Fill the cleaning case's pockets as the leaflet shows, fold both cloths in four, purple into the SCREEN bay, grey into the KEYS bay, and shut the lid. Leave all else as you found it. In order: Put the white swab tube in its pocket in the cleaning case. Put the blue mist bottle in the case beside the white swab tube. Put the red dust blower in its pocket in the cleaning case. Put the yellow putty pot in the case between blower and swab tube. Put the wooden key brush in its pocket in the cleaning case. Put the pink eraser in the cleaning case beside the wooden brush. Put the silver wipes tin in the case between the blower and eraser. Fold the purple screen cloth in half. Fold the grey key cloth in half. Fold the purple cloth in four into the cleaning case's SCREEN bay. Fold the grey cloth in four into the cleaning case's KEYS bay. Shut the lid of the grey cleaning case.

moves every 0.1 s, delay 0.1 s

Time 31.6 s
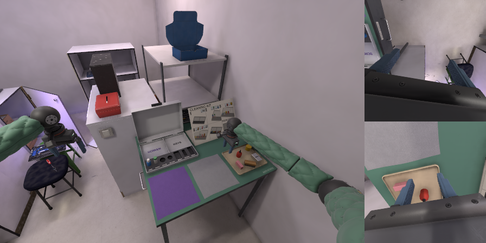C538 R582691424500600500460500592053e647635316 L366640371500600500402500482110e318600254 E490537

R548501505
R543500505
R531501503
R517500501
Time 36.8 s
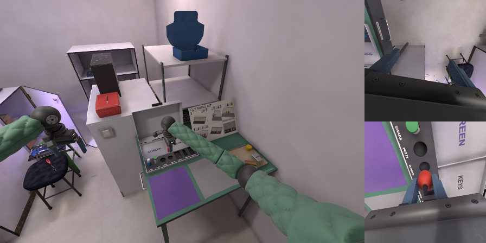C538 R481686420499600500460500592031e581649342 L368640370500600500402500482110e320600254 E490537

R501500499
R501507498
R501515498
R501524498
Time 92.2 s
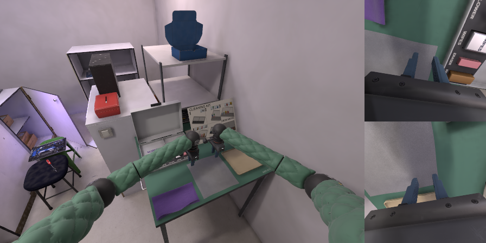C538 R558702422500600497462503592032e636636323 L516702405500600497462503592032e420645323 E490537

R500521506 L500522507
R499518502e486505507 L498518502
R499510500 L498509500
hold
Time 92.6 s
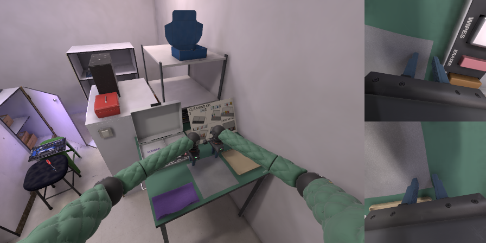C538 R559711426501600496462504592032e631638325 L518711410501600496462504592032e426645323 E490537

hold
L500499499
hold
hold
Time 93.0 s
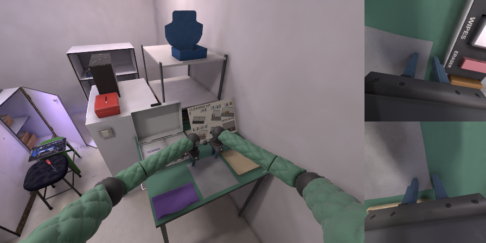C538 R560713427501600496462504592032e631638326 L518713410501600497462503592032e426645323 E490537

R498497498 L499498498
R497497498 L498498498
hold
hold
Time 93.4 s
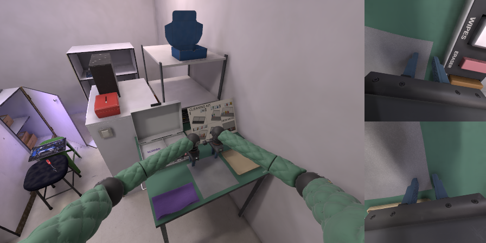C538 R559713427501600496462504592032e631638326 L518713410501600497462503592032e426645323 E490537

hold
R500500499 L500500498
R500502498 L501502496
R500503497 L501503496
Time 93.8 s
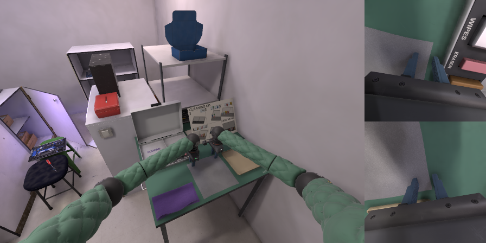C538 R559713427501600496462504592032e631638326 L518713410501600497462503592032e426645323 E490537

R500502497 L500503497
R500502498
hold
R500502498499500499496 L499502497499500500496
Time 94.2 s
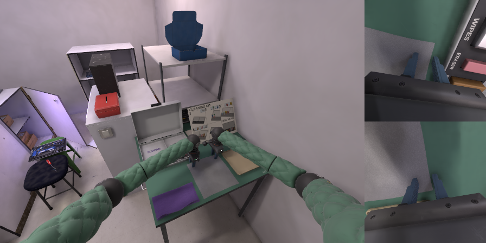C538 R559714427501600497462503592033e631639326 L518714410501600498462503592032e427646323 E490537

R500501497
R501501496499500500492 L500502496499500500492
R501501495 L500501495
R501501495499500500493 L501501494499500499493
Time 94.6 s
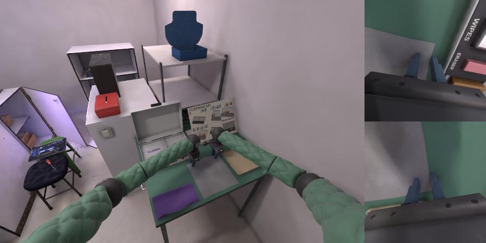C538 R560714427501600497462503592025e631639325 L518714409501600497462503592024e427646323 E490537

R501501494 L501501494
R501501496499500499497 L500501496500500500497
R501501496 L500501496
R501501496500500500497 L500501496500500500497
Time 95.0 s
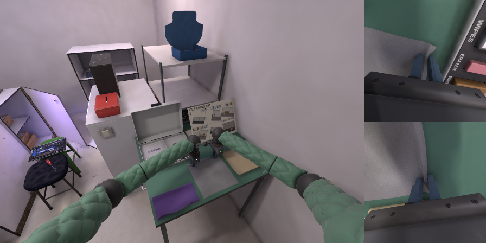C538 R560714426501600496462504592014e632639325 L519714408501600497462503592014e426647323 E490537

R501500495
R501501496500500500497 L500501496499500500497
R501501496 L501501495
R501501497500500500497 L500501496500500500497
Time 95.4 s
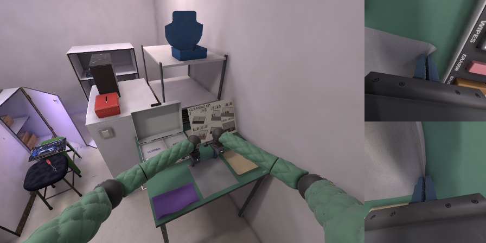C538 R560714425501600496462504592005e633639324 L519714407501600497462504592004e426647322 E490537

R501501496 L500501496
R501501496 L500501496
R502501495 L500501495
L500501495
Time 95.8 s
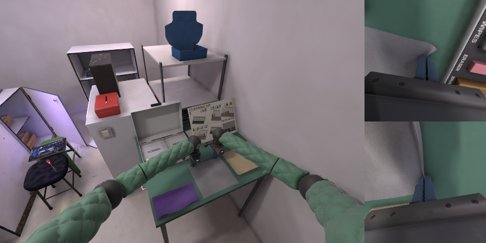C538 R561714424501600497462503592002e633639323 L520714407501600497462503592002e426647322 E490537

R501501496
hold
hold
hold
R502492492502500500500 L501493493502500501500
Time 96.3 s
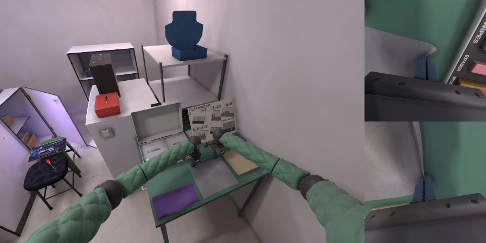C538 R561714423501600497462503592002e634639323 L520714406501600497462503592002e426648321 E490537

R505482487505500502500 L504483487505500502500
R508471481509500504500 L506472481509500504500
R510464475512501504500 L509465475512500505500
R511466469513500505500 L511466469512500505500
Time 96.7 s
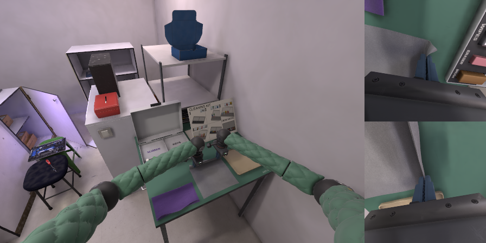C538 R563705417497600506462493592002e642636316 L522705399497600507462492592002e422648320 E490537

R512470466512500505500 L512472466512500505500
R514480463512500505500e538479465 L514481464512500505500
R515489461512500505500 L515489461512500505500
R515501462511500505500 L514501462510500505500
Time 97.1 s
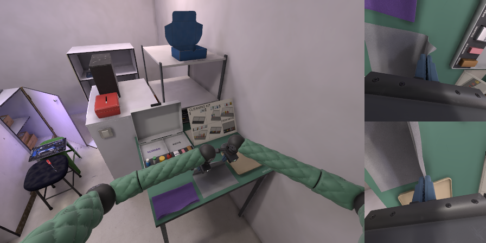C538 R568695405491597523463475590002e661627301 L527695388491597524463475589002e419649319 E490537

R514510463509500504500 L514511464509500504500
R513517466508500503500 L513518466508500503500
R511521469507500503500 L511522469507500503500e511510492
R510524473506500503500 L509524473506500503500
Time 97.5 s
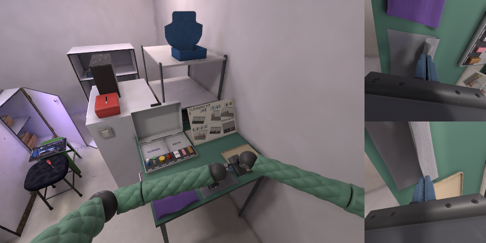C538 R575699389485592537465460585002e673619286 L533699372485592537465460585002e421654315 E490537

R508522477506500502500 L507521478505500502500
R506518482505500501500 L505518483504500501500
R505514487503500501516e502500492 L504515487504500501516
R502508493e501500498 L502508493
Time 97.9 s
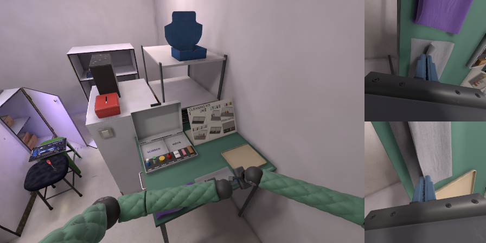C537 R579709379482587545467451581002e677617276 L537710362481587545466451581002e424659311 E490537

R500502497501500500500
hold
R500497498 L500499497
R502490493 L502493492
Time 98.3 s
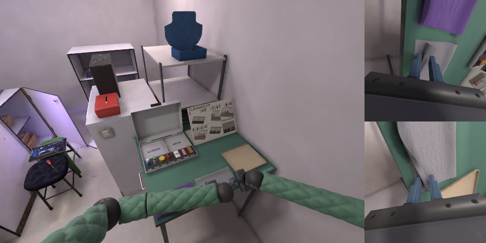C537 R579711378481587546467450580018e677617275 L538711362481587546467450580017e425659310 E490537

R504482488499500500500 L504485487499500500500
R502473489496500499500 L503474489497500499500
R498467494494499497522 L499468493494500497540
R486471497493492495500 L483469496493499496540
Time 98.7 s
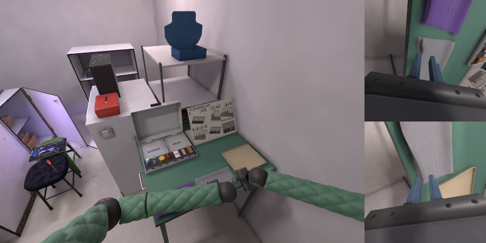C537 R580702375482589543466454582018e680610275 L539703358482588543466453581018e425659311 E490537

R474481497493484493500 L466475495494497495540e470497497
R465491495495478493500 L454483492497495495534e459499490
R461497492497475494500 L450490488499494495500e456501483
R461500490497475494500 L450494485499494496500e455501480
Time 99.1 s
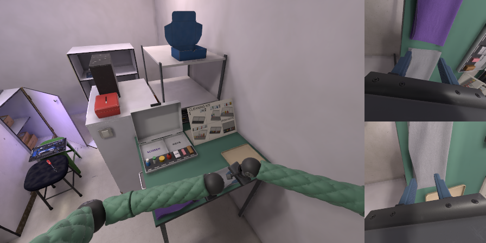C538 R569696373482593530442465573040e678611282 L524694355487592536459462583060e412659307 E490537

R462501490497474493500 L450494485499494496500
R463501491497474494500 L450493486499494496500
R463501491497474494500 L450494487500494496500
R463501491498474494500 L451494487500494495500
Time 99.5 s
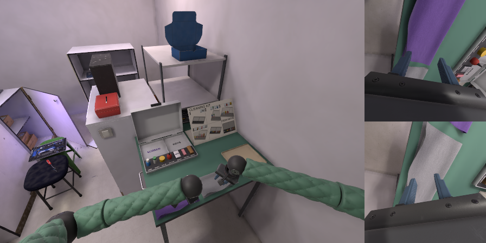C537 R553697369481596518415474546040e670621292 L502692349490594534449466579060e391659297 E490537

R462501491498474494500e473519530 L450494487499494495500e454490473
R462501491497475494500 L449494486499494496500e454487473
R462501491497475494500 L449494486500494496500e455485470
R463501491497474494500 L450493486500494496500
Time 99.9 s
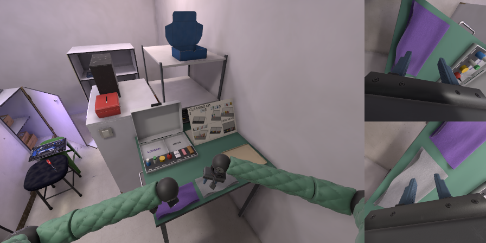C537 R539698366484598509403483514040e659629304 L484690344493594533441470575060e370655283 E490537

R465500491497474494500 L451493486499495496500
R468503492497475494500 L450493487499495496500
R473508493498477494500 L449494486499494495500
R481515495499485496500 L450494487500494495500
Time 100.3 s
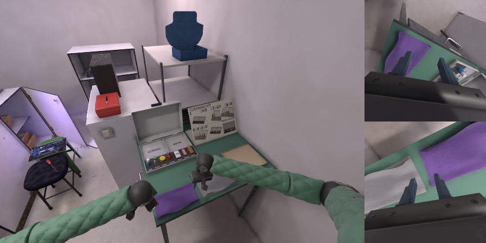C537 R523700362493600499404493472040e646636316 L460687338497595531432475569060e351647267 E490537

R488522497499494498500 L451494486500494496500e460466464
R495524498 L450493486499494496500e460461464
R500519499 L452493487499494496500e464462464
R501511499 L451494487500494496500e466458463
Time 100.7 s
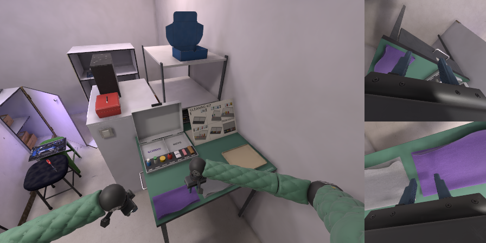C537 R519710361496600497407495463040e639640319 L438685332501595530424481562060e333632250 E490537

L451494487500494495500
L454493488499495495500
R501499499 L458494488499495496500
L468495491500496498500
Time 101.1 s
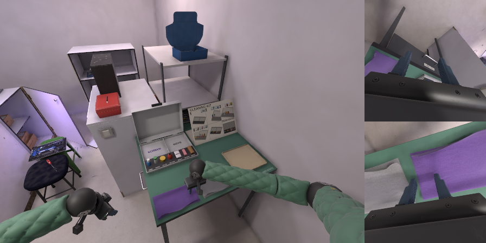C537 R519711362496600497407495463040e639641319 L417682327506595530418487556060e319612233 E490537

L479496494500498499500
L490498497500499499500
hold
hold
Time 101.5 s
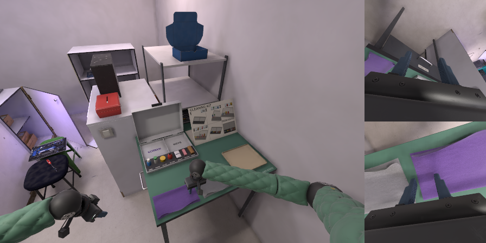C537 R519711362496600497407495463040e639641319 L409682325507595530416489553060e315601226 E490537

hold
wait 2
R502499499 L502499499
R503500499 L503499499
hold
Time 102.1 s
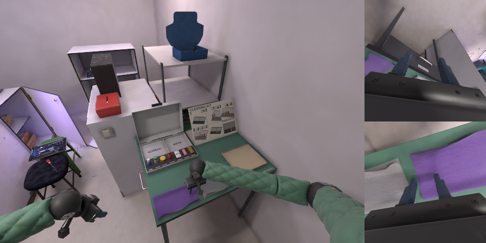C537 R519711362496600497407495463040e639641319 L409682325507595530416489553060e315601225 E490537

L502498499
hold
hold
R501500500
R500503500
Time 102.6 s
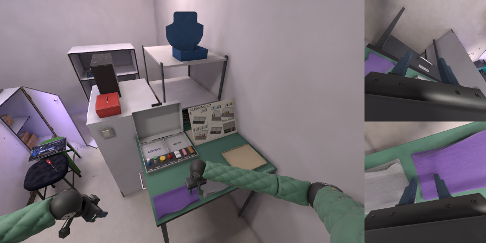C537 R519712362496600497407495463040e639641318 L409682325507595530416489553060e315601225 E490537

R500505499
R501504499
R501503500
R501502500
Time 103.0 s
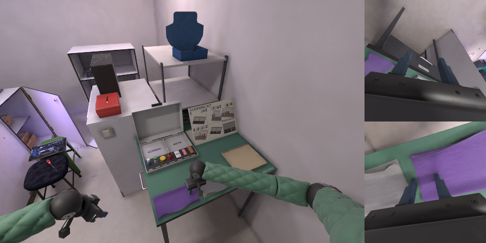C537 R519714362496600497407495463040e638642318 L409682325507595530416489553060e315601226 E490537

R500502499500499500496
hold
R499501499500500501492
R498501498
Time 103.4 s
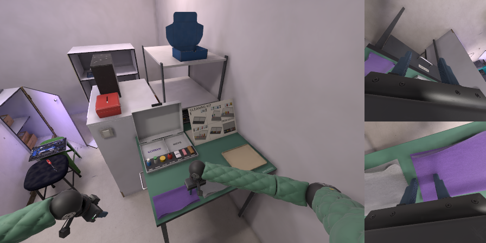C537 R519714362497600498407496462033e638642319 L409682325507595530416489553060e315601226 E490537

R497501498500500501493
R496501497
R497501498500500501497
R497501498
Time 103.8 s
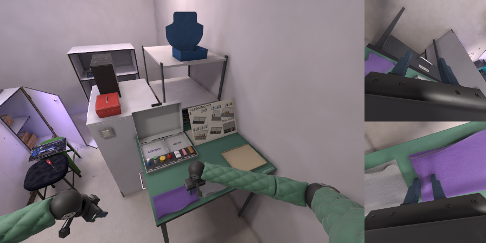C537 R518714362496600498407496463025e637643319 L409682325507595530416489553060e315601226 E490537

R498500498499499501494
R498501498
R498501498500500501497
R498501498
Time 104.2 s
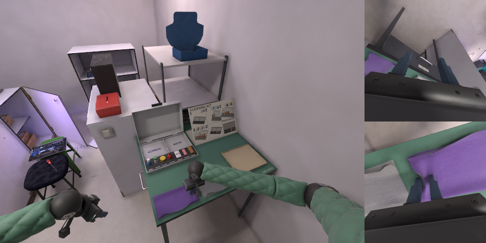C537 R517714361496600497408495462015e637643319 L409682325507595530416489553060e315601226 E490537

R499501498500500500497
R498501498
R498501498500500500497
R498501498
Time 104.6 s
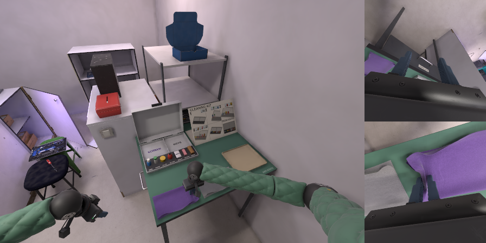C537 R516714361496600498408495462012e636643319 L409682325507595530416489553060e315601226 E490537

R498501498500500500497
R498501498
R498501497
R498501497
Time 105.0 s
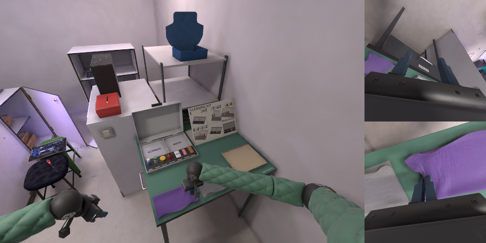C537 R515714361496600498407496462005e635644319 L409682325507595530416489553060e315601226 E490537

R498501498
R499501498500500501490
hold
hold
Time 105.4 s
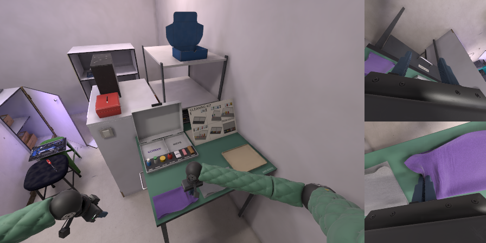C537 R515714360496600498408495462004e635644319 L409682325507595530416489553060e315601226 E490537

R497493498500500500500
R493485496501500500500
R489476496502500500500
R488470495502500500500
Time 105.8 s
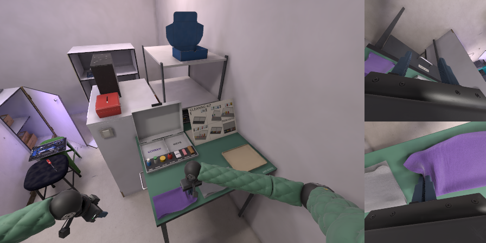C537 R512710359496600499408496462004e634644319 L409682325507595530416489553060e315601225 E490537

R486466494503500500500
R486466493503500499500
R486467494503500499500
R487468495503500499500
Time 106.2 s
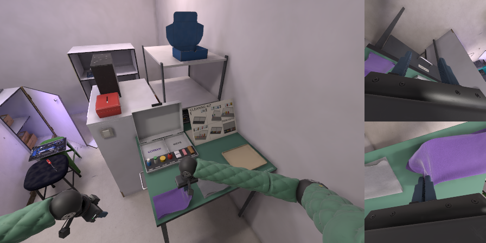C537 R506695357496600503408498462003e631644323 L409682325507595530416489553060e315601226 E490537

R491476496
R493483497501500500500e491497510
R497491498
hold
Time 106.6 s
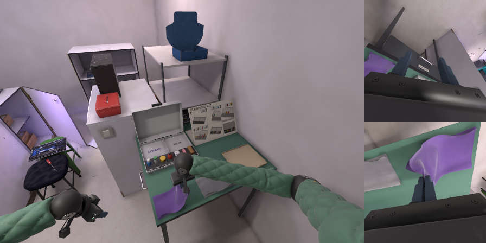C537 R502686356497600506407500462003e627643327 L410682325507595530416489553060e315601226 E490537

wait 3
L501499499
R502500499
hold
hold
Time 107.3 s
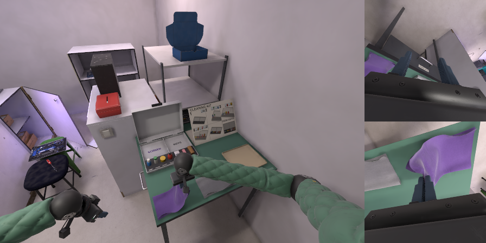C537 R502687356497600506408500462003e627643328 L410682325507595530416489553060e315601226 E490537

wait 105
R499489499501500500500
R497477499
R495464499502500501500
R493455499503500501500
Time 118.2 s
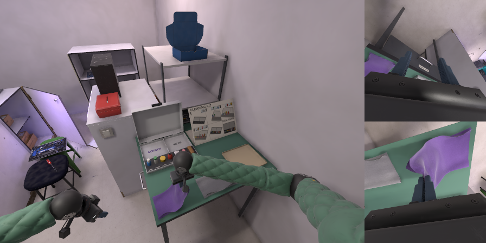C537 R501682355497600507408500462003e626642329 L410682325507595530416489553060e315601226 E490537

R490449499503500501500
R487447502503500501500
R484449509503500501500e475487528
R479453516503500501500e470485530
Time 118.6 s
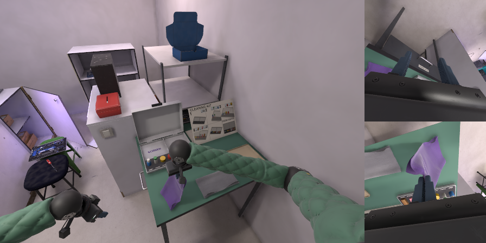C537 R496661356495599511408500462003e620639336 L409682325507595530416489553060e315601226 E490537

R475459523e466486530
R472466528501499501500e465484529
R470470531502499501500e471466536
R470472533502499501500e477446543
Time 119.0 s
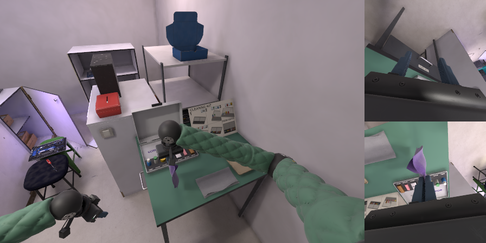C537 R485643366494599514408500461003e607632349 L410682325507595530416489553060e315601225 E490537

R470476535e479441541
R469481536e472459530
R468487537499500500500e464480519
R468493538498500499500e460489514
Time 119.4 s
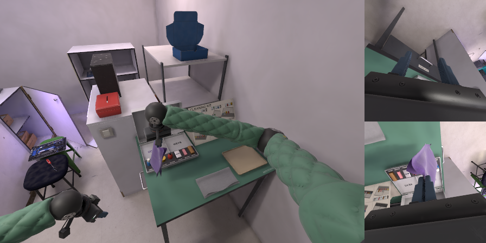C537 R471633381493599515408500461003e597610365 L410681324507595530416489553060e315601225 E490537

R468496539498499499500e459491512
R468498540498499499500e458491511
R468500539498500499500e456490510
R468499540498500499500
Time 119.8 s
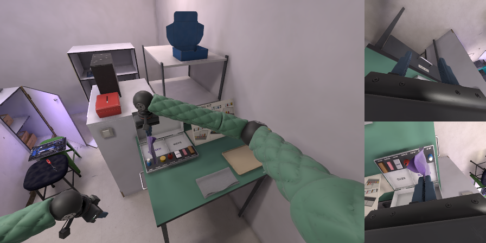C538 R456632398495599511408500460003e580605370 L410682324507595530416489553060e316601225 E490537

R469500540498500499500
R469501540498500500500
R471508538497500499500
R473516536497500499500
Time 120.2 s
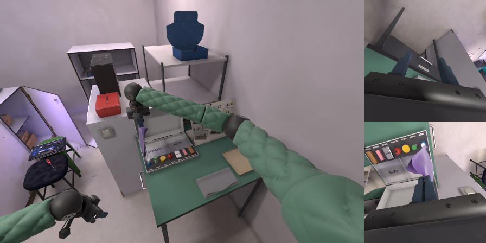C538 R442632416497600506408500460003e562600373 L410682324507595530416489553060e316601225 E490537

R479528530497500499500
R487537524497500499500
R502541517499500498500e476507495
R516539511501500498500
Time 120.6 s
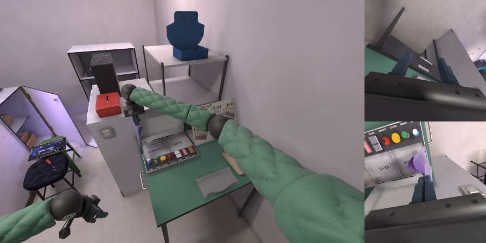C538 R432643430500600500408500460003e546600372 L411682324507595530416489553060e317601225 E490537

R527534510502500497500
R532528511503500495500
R534526512504500491500
R532524512505500489500
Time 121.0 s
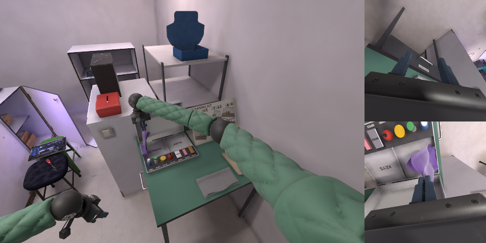C538 R441659436505600503409506460003e550604371 L411681324507595530416489553060e316601225 E490537

R531524512505501488500
R530523511505501488500e492498500
R525517509504500490500
R520511507503500493500
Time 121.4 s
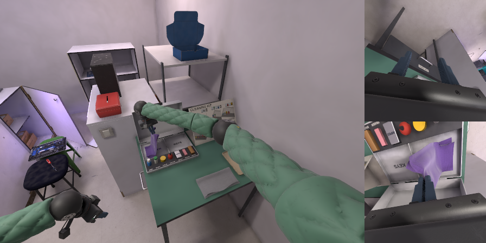C538 R454670441522597510411524462003e552605371 L410682324507595530416489553060e316601225 E490537

R511506502
hold
R501498499
hold
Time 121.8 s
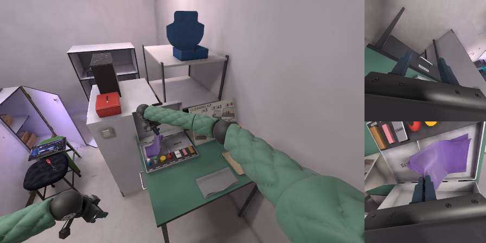C538 R459674443528595512412530462003e552605371 L411681324507595530416489553060e316601225 E490537

hold
hold
hold
R501498498
hold
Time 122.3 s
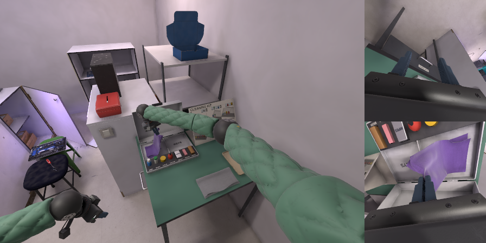C538 R459674443528595512412530462003e552605371 L411682324507595530416489553060e316601225 E490537

hold
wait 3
R502507499501500499500
R503517500501499498500
R501525499501499497500
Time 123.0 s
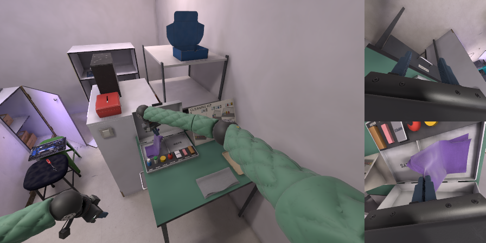C538 R459676443529595513413532462003e552605371 L410681324507595530416489553060e316601225 E490537

R497528498502500497500
R491529496502500496500
R486526493502500496500
R483522492503500496500e458505490
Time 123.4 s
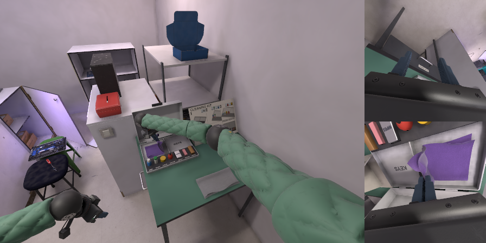C538 R456689443534593515415537463003e544610368 L410681324507595530416489553060e316601225 E490537

R482521492503500496500
R483519493502500496500
R484520492502500496500
R485520492502500496500
